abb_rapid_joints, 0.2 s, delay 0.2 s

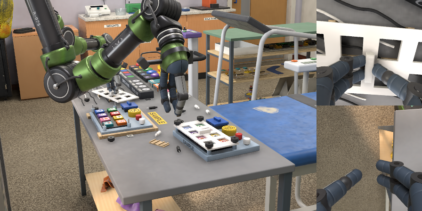R joints 41 10 121 -28 -100 -146, 378 -546 1074, 0 0 -100, -4 100 0, 20, tips 0 -19 145, 12 18 147, -12 18 147. L joints 46 22 62 35 -103 63, 456 524 833, 0 0 -100, 30 -95 0, 6, tips 0 12 144, 12 -12 146, -12 -11 146. Torso joints 722. Base. Camera 48 -1457 1387, 29 91 -30, 95 -31 -3
T_ROB_R: MoveAbsJ [41.1,10.4,120.7,-28.2,-99.8,-145.9], vmax, fine, tool0;
T_ROB_R: g_MoveTo 20.0;
T_ROB_R: Set_thumb [0.0,-19.0,145.0];
T_ROB_R: Set_index [11.5,18.1,146.5];
T_ROB_R: Set_middle [-11.5,18.0,146.6];
T_ROB_L: MoveAbsJ [46.4,21.8,62.4,35.3,-103.4,63.5], vmax, fine, tool0;
T_ROB_L: g_MoveTo 6.3;
T_ROB_L: Set_thumb [0.0,11.8,144.4];
T_ROB_L: Set_index [11.5,-11.8,145.9];
T_ROB_L: Set_middle [-11.5,-11.5,146.1];
Set_torso [721.5];
Set_base [0.0,0.0,0.0];

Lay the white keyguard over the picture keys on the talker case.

T_ROB_R: g_MoveTo 20.3;
T_ROB_R: Set_thumb [0.0,-18.8,145.2];
T_ROB_R: Set_index [11.5,18.1,146.4];
T_ROB_R: Set_middle [-11.5,17.7,146.7];
T_ROB_L: MoveAbsJ [46.4,21.3,65.0,35.7,-105.0,64.7], vmax, fine, tool0;
T_ROB_L: g_MoveTo 0.0;
T_ROB_L: Set_thumb [0.0,-6.9,135.1];
T_ROB_L: Set_index [11.5,2.8,139.6];
T_ROB_L: Set_middle [-11.5,3.9,139.4];
Set_base [0.0,-0.1,0.0];
